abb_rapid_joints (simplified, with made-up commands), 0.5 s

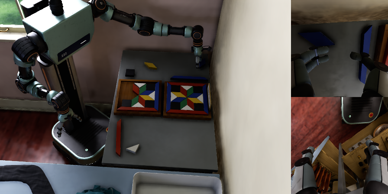R joints -27 3 135 3 -108 -88, 262 -243 -10, 0 0 -100, 0 100 0, 126, tips 0 -75 146, 12 74 147, -12 74 147. L joints 42 40 43 35 -84 90, 573 604 51, 18 -2 -98, 47 -87 10, 48, tips 0 33 130, 12 -32 131, -12 -32 131. Torso joints 705. Base. Camera 1254 -724 1402, -43 50 -75, 77 64 -1
T_ROB_R: MoveAbsJ [-26.9,3.1,135.0,2.9,-108.0,-87.7], v10, fine, tool0;
T_ROB_R: g_MoveTo 126.1;
T_ROB_R: Set_thumb [0.0,-74.9,145.6];
T_ROB_R: Set_index [11.5,73.6,146.7];
T_ROB_R: Set_middle [-11.5,73.6,146.7];
T_ROB_L: MoveAbsJ [42.3,40.3,43.1,34.6,-84.0,90.5], v10, fine, tool0;
T_ROB_L: g_MoveTo 47.7;
T_ROB_L: Set_thumb [0.0,33.1,129.6];
T_ROB_L: Set_index [11.5,-31.6,130.8];
T_ROB_L: Set_middle [-11.5,-32.0,130.7];
Set_torso [705.4];
Set_base [0.0,0.0,0.0];

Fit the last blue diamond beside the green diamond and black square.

T_ROB_L: MoveAbsJ [42.8,39.5,43.0,35.0,-81.4,71.5], v40, fine, tool0;
T_ROB_L: g_MoveTo 48.2;
T_ROB_L: Set_thumb [0.0,33.4,128.8];
T_ROB_L: Set_index [11.5,-32.7,130.1];
T_ROB_L: Set_middle [-11.5,-33.1,130.0];
